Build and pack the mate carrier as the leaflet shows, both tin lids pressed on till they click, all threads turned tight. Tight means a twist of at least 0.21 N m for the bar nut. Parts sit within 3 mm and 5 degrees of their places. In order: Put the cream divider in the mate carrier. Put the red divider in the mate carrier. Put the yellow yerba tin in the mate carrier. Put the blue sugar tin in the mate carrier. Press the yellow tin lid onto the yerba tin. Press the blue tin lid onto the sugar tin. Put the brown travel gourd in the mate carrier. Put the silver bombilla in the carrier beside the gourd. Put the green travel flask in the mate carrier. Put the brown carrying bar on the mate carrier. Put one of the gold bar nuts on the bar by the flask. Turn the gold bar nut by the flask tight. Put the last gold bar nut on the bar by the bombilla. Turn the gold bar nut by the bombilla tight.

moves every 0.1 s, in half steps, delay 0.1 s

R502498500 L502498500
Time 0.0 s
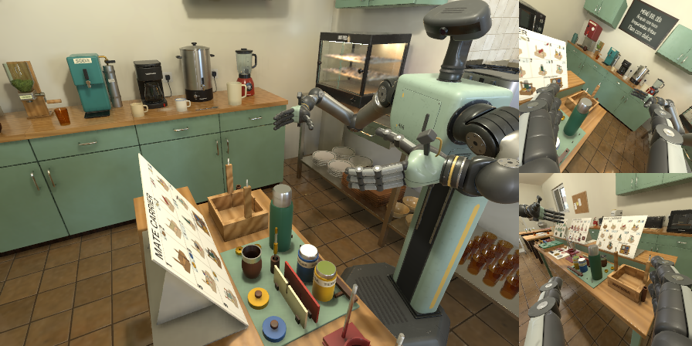C529 R536594525465513407406499535126t500425645i523574647m500574647r477574647e628618604 L563566392426510567557456569126t500576645i523426647m500426647r477426647e679602346

R502494500 L502494502
R502480502e500482500 L502480502e500482500
R502464502e500464500 L502464502e500464500
R502452502e498454500 L504452500e500454498
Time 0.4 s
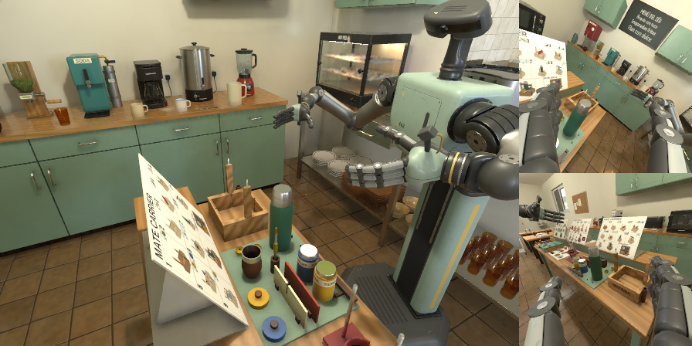C529 R536589525465513407406499535126t500425645i523574647m500574647r477574647e628614605 L563562392426510567557456569126t500576645i523426647m500426647r477426647e679598346

R504450500e496456502 L504450500e498454496
R502450500e496456502 L502450500e496456496
R502456500e498458500 L502456502e498458498
R502460502e500460498 L502460502e500460500
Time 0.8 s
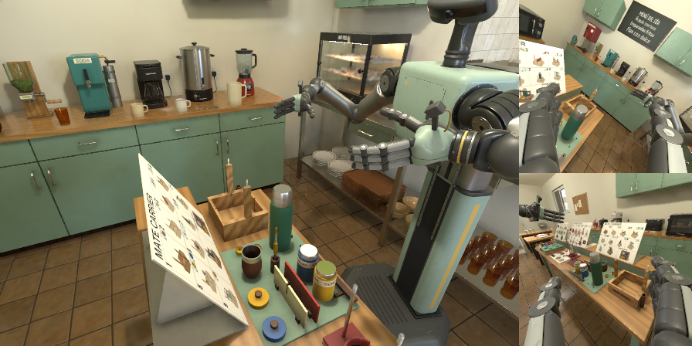C529 R536581525465513407406499535126t500425645i523574647m500574647r477574647e628607605 L563553392426510567557456569126t500576645i523426647m500426647r477426647e678591346

R502462502e502460498 L502462502e502460502
R502470502e504462498 L502470500e505464506
Re504480498 L502486500
hold
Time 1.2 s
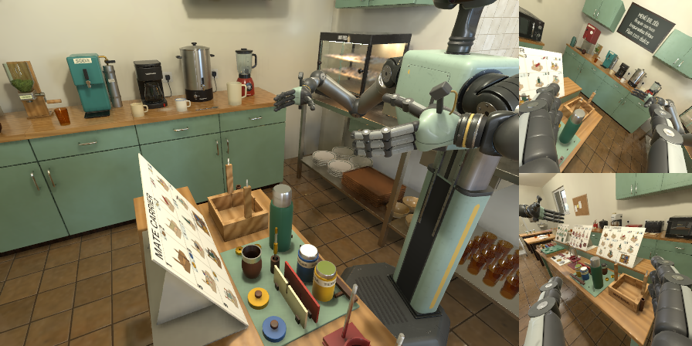C529 R537574525465513407406499535126t500425645i523574647m500574647r477574647e629597604 L563546392426510567557456569126t500576645i523426647m500426647r477426647e679582346

hold
hold
R502496500
L504498502
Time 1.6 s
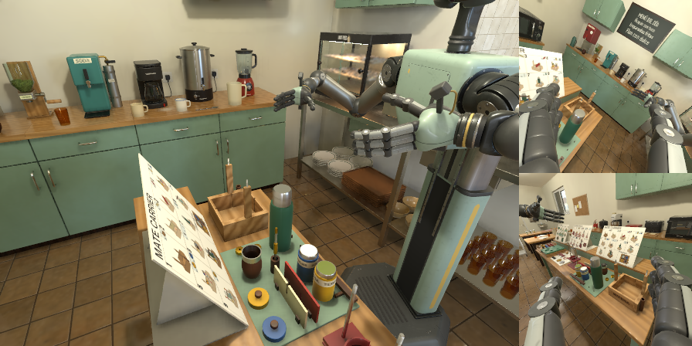C529 R536574525465513407406499535126t500425645i523574647m500574647r477574647e628598604 L563546392426510567557456569126t500576645i523426647m500426647r477426647e679582346

B504495504
B510486510
B517476518
B524468525
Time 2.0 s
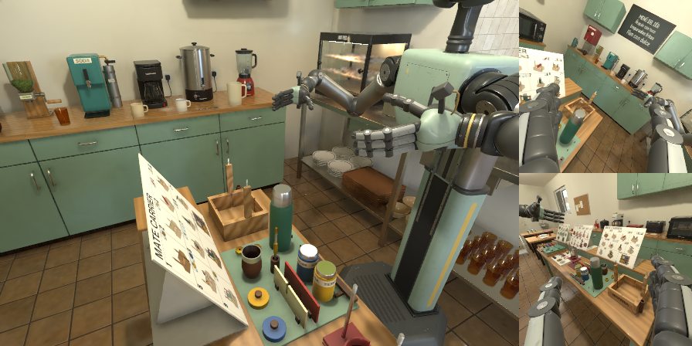C529 R532573525468513406405498533126t500425645i523574647m500574647r477574647e620598608 L562546393424510565555456571126t500576645i523426647m500426647r477426647e678582351

B530461530
B535454535
B538451539
B540448541
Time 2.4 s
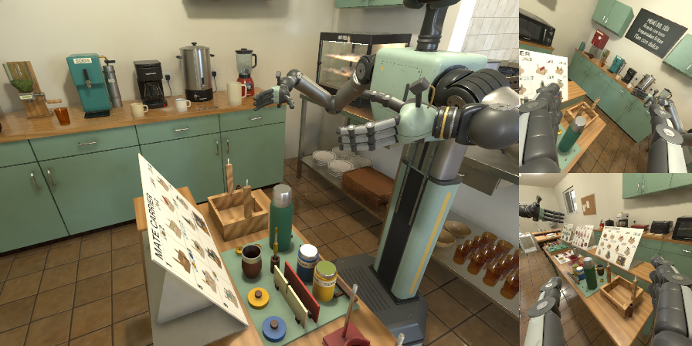C529 R510574529477513403403499523126t500425645i523574647m500574647r477574647e591598619 L554546401418510557547456576126t500576645i523426647m500426647r477426647e674582370

B540448541
B538450539
B537452538
B533457534
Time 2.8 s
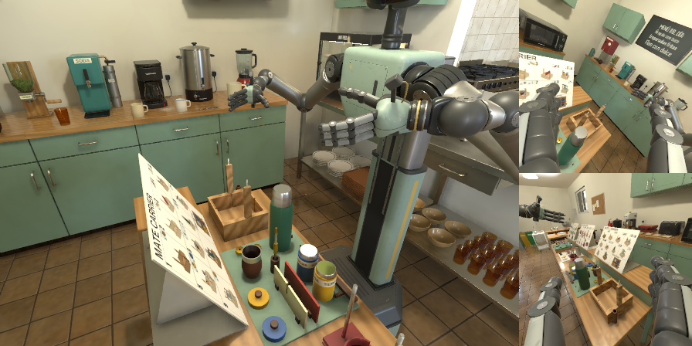C529 R488574530488513402401499512126t500425645i523574647m500574647r477574647e563598627 L545546407413510548539456581126t500576645i523426647m500426647r477426647e669582386

B527465527
B520472521
B513481515
B506491508
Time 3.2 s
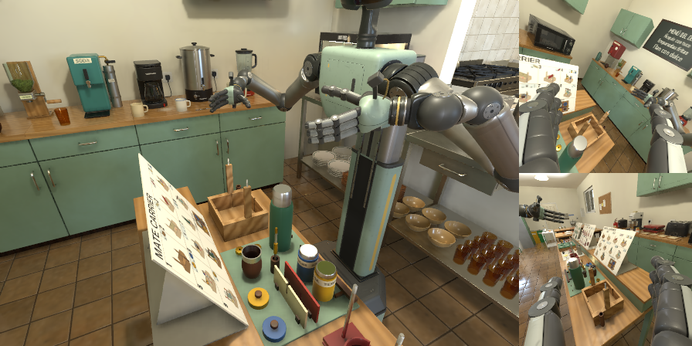C529 R471574529496513401400499504126t500425645i523574647m500574647r477574647e537598632 L537546411409510541532456584126t500576645i523426647m500426647r477426647e663582401

hold
hold
hold
hold
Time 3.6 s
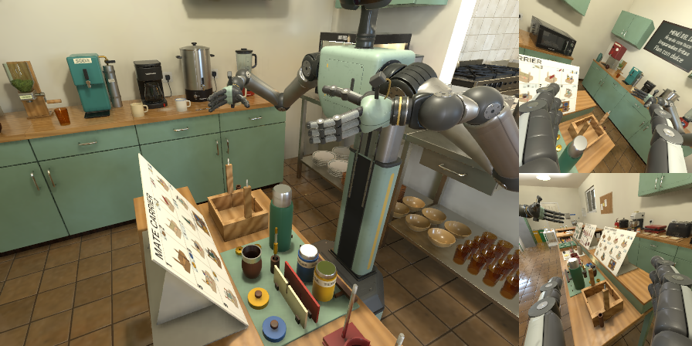C529 R471574528496513401400499504126t500425645i523574647m500574647r477574647e533598632 L539546410409510540532456584126t500576645i523426647m500426647r477426647e663582404

hold
hold
hold
hold
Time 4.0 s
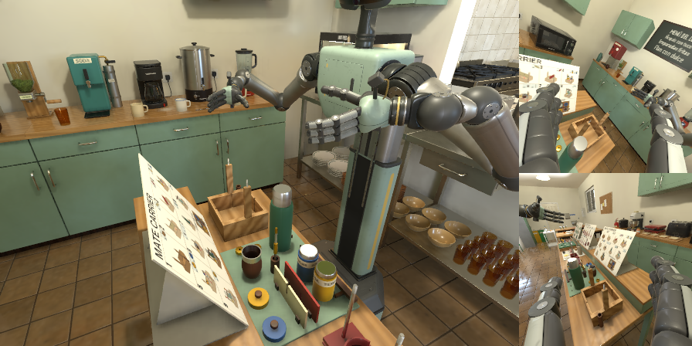C529 R471574528496513401400499504126t500425645i523574647m500574647r477574647e533598632 L538546410409510540532456584126t500576645i523426647m500426647r477426647e663582403

hold
L500500502
L498500504502500500500
L497500506504502498500
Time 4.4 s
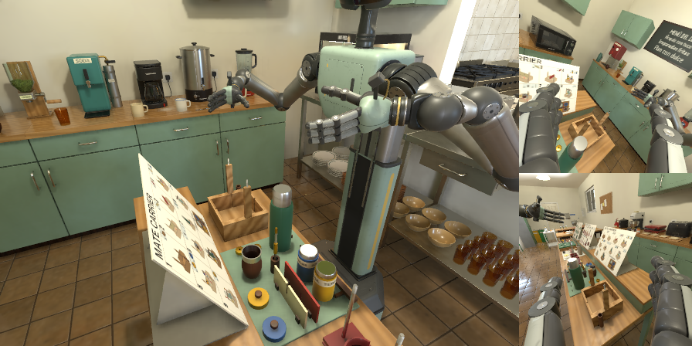C529 R471574528496513401400499504126t500425645i523574647m500574647r477574647e533598632 L538546411409510540532455583126t500576645i523426647m500426647r477426647e663582403

L495502507506504497500
L493504509506504497500e487504493
L491506511508504497500e483508494
L489504513510504497500e485506494
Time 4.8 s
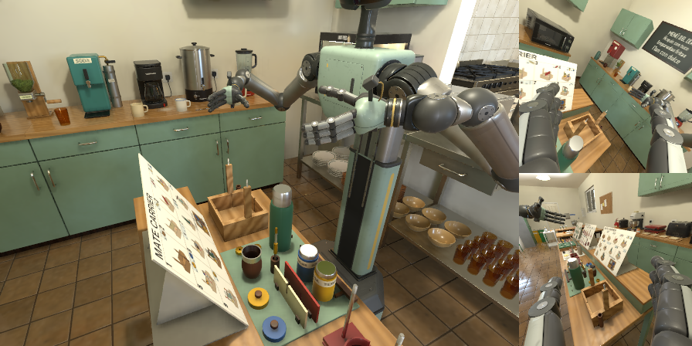C529 R471574528496513401400499504126t500425645i523574647m500574647r477574647e533597632 L536547412410510543533450580126t500576645i523426647m500426647r477426647e660583402

L486506516511506495500e483502490
L484510518513506492500e481502488
L482510520515506492500e479502488
L480512522515508490500e476502487
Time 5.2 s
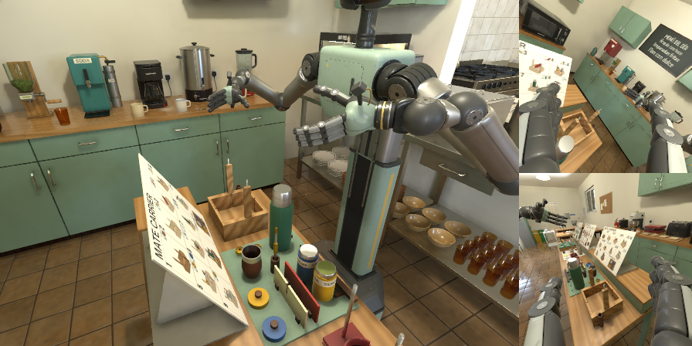C529 R471574528496513401400499504126t500425645i523574647m500574647r477574647e533597632 L532549416413510548534442574126t500576645i523426647m500426647r477426647e658583400

L481512524515508490500e474500485
L479514527517508488500e474500485
L477516529517510486500e472498483
L477518531516510484500e470496483
